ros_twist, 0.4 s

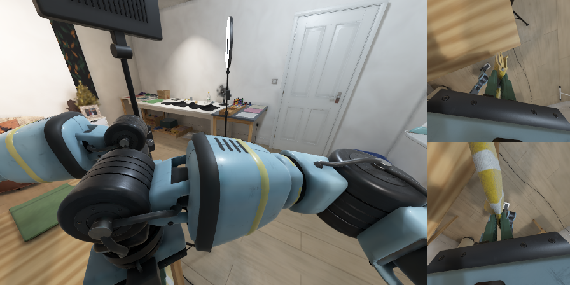R 319 120 498, 1 0 -100, 54 -84 0, 9. L 468 214 496, 0 1 -100, 53 -85 -1, 9. Base. Head 6 26. Camera 215 9 817, 90 9 -44, 10 -100 0

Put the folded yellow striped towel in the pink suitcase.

right_twist: {linear: {x: 0.000, y: 0.000, z: 0.000}, angular: {x: 0.00, y: 0.00, z: 0.00}}
right_gripper: {position: 0.006}
left_twist: {linear: {x: 0.000, y: 0.000, z: 0.000}, angular: {x: 0.00, y: 0.00, z: 0.00}}
left_gripper: {position: 0.005}
cmd_vel: {linear: {x: -0.001, y: -0.016}, angular: {z: -0.598}}
head: {pan: 0.00, tilt: 0.00}
